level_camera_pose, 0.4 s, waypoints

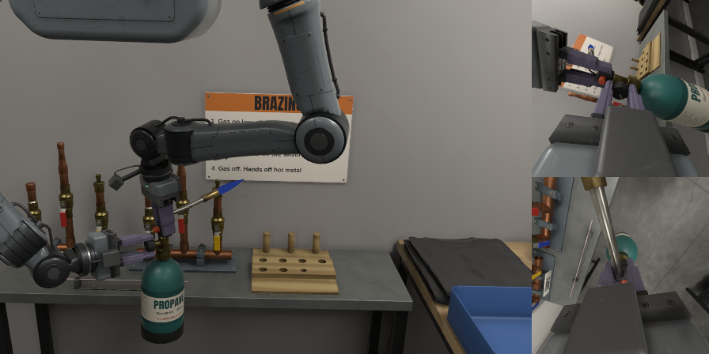R -214 476 1052, 9 99 7, 58 0 -81, 24. L -251 511 1025, 81 5 58, 7 98 -17, 28. Base. Camera 1472, 1 32 95, 100 -3 0
R446619513509599507558500419024 L437628506581505558507598483028 B500500500

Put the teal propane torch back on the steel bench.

R446618513510599507558500419000 L437628506581505559465584541050
